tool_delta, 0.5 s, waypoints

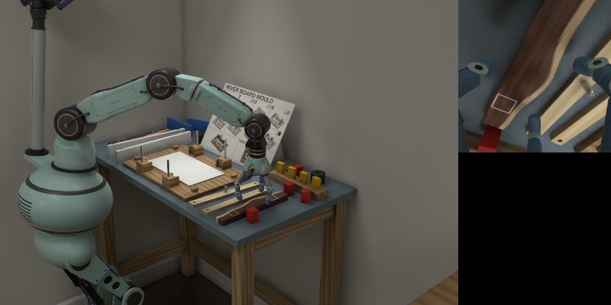R 93 887 1810, 0 100 1, -64 0 77, 97, tips 0 -56 146, 49 28 146, -49 28 146. Base. Camera 931, 0 37 93, 100 0 0

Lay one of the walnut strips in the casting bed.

R500500526500500500501t500500500i500500501m500500501 B500500500
